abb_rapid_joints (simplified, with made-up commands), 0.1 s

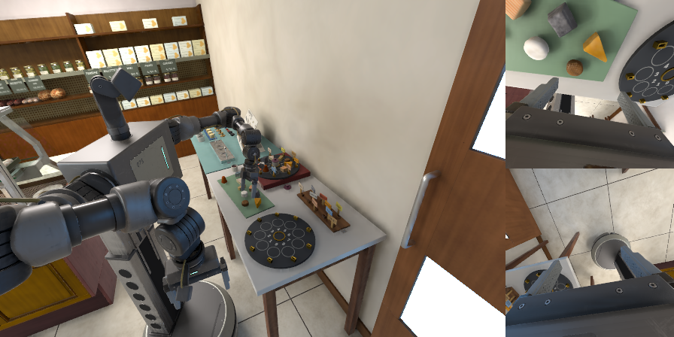R joints 134 52 -130 129 -71 18 -137, 410 -359 1141, 0 0 -100, -88 -47 0, 110. L joints 81 58 -97 118 -67 5 5, 397 292 965, -13 -32 -94, 61 -77 18, 110. Torso joints 836. Base. Camera 628 -663 1667, -17 85 -50, 99 14 -9
T_ROB_R: MoveAbsJ [134.4,51.6,-130.1,129.1,-71.3,18.1,-137.2], v10, fine, tool0;
T_ROB_R: g_MoveTo 110.0;
T_ROB_L: MoveAbsJ [81.0,58.1,-96.7,118.3,-67.4,5.4,5.3], v10, fine, tool0;
T_ROB_L: g_MoveTo 110.0;
Set_torso [835.7];
Set_base [0.0,0.0,0.0];

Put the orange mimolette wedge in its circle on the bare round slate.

T_ROB_R: MoveAbsJ [134.7,51.7,-130.0,129.1,-71.4,18.3,-137.2], v20, fine, tool0;
T_ROB_L: MoveAbsJ [89.1,52.8,-106.3,119.4,-66.3,1.8,-1.5], v400, fine, tool0;
Set_torso [834.5];
Set_base [-0.1,0.0,0.0];
